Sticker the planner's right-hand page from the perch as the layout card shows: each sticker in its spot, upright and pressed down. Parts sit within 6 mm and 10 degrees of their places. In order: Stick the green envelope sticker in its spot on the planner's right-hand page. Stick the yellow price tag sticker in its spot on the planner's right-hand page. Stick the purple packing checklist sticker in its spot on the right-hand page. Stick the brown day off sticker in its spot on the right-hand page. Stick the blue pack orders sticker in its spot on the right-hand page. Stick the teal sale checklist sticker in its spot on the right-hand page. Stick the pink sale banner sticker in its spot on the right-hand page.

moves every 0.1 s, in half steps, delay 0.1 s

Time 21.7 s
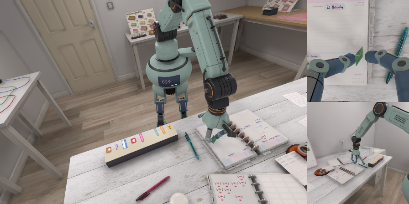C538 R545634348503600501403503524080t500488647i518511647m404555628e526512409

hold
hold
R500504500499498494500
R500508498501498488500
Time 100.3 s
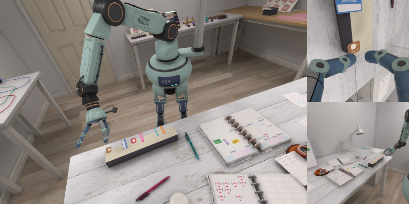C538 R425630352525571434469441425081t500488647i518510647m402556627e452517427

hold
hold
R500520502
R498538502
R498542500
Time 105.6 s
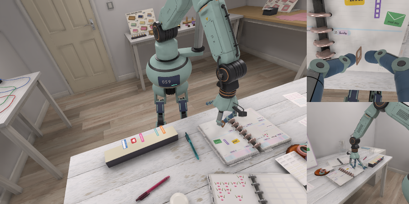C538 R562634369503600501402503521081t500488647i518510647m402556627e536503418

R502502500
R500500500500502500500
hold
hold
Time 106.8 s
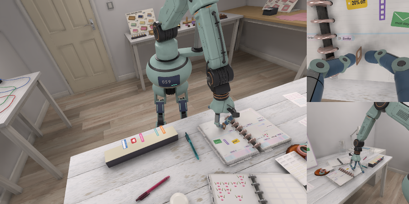C538 R563639369517598492406519527081t500488647i518510647m402556627e533503416

R498518500
R498518500
R498512500500500502500
R500508500
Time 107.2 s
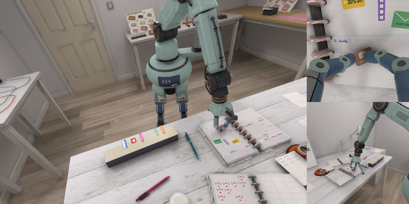C538 R563642369518598492406519527081t500487647i518510646m402556627e533506415

R500506500499500504500t500502499i500502500
R500506500501500504500t500504499i501503501
R500506500501502504500t500506498i501504501
R500504502499502504500t500507498i501505502
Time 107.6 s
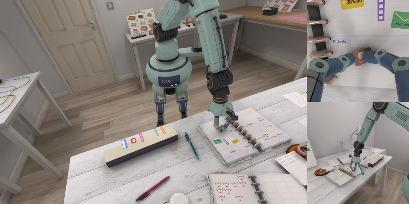C538 R563642369515598491405517527081t500487647i518510646m402556627e534506415

R500504502499500504500t500507497i502505503
R500504500501500504500
R500506500501500504500
R500504502499502506500t500491503i496493497
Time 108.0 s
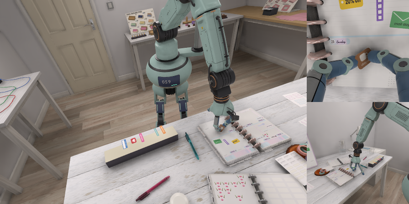C538 R563643369512599491405514528080t500494645i520514648m402556627e535506415

R500504502t500485505i495490495
R500502500499500504500t500482505i495489495
R500502500499500504500i495491495
R500502500499500504500t500501500i499500500
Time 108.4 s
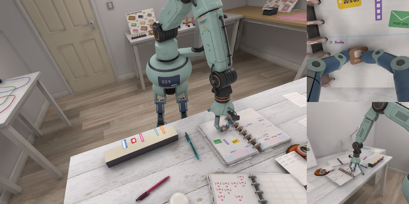C538 R562643369509599489405511528085t500477650i516504644m402556627e536506415

R500500500t500510498i502506503
Rt500519494i503507504
Rt500524490i504507503
Rt500524489i505508504
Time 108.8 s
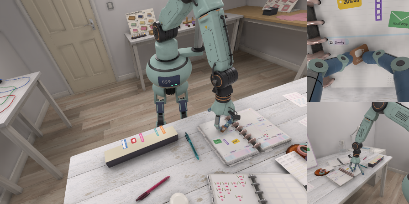C538 R563643369507599489404510528080t500488647i517508645m402556627e537506416

R500502500t500515492i505508503
R506486501501500496500t500498501i503505502
R511474505503500495500t500479509i501500500
R515472505510500502500t500478509i497495498
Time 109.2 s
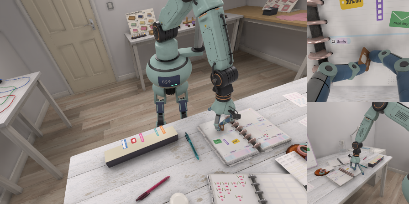C538 R563641369509599490405511528079t500503640i522517649m402556627e536505416

R497508497498500502500t500489505
Rt500499501
Ri499498499
hold
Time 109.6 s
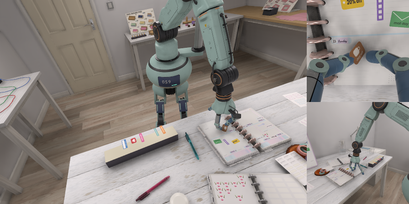C538 R563641369509599489405511528083t500487647i519512647m402556627e536505416

Ri499499500
R502498500502500500500
R513484505511500506500
R527466508521500515500
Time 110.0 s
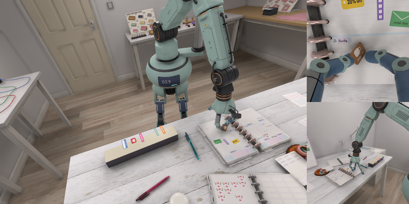C538 R563641369508599491405510528081t500488647i518510647m402556627e536505416

R523470505517500514500
R508488502
R500498500
hold
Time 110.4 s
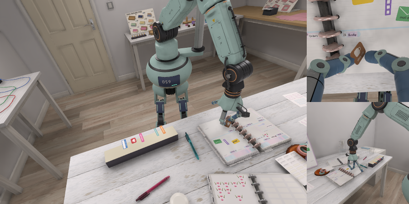C538 R567636370501600500404500529081t500488647i518510647m402556627e540505418

hold
R500500500502502500500
R492490498504502501500
R485482495506504501500
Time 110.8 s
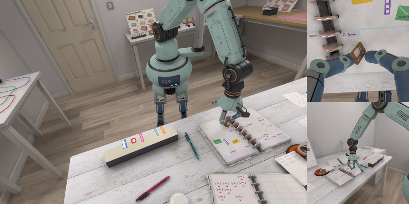C538 R567636371500600501404500529081t500488647i518510647m402556627e540505418

R482486498512508503500
R481494502520510504500
R481498504521512505500
R480498506521512505500
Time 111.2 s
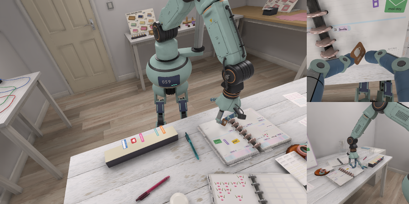C538 R562633371498599512406494535081t500488647i518510647m402556627e537506416

R482498506522512503500
R483498504524512501500
R483498504524512501500
R481498504522512501500
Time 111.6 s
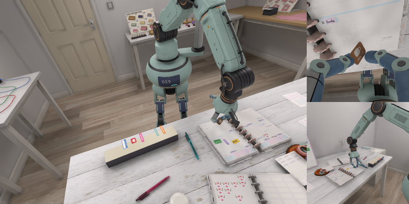C538 R558632372499596529410486542081t500488647i518510647m402556627e535511412

R481500504523512499500
R483498504523512497500
R485498505521510496500
R485500505519508498500
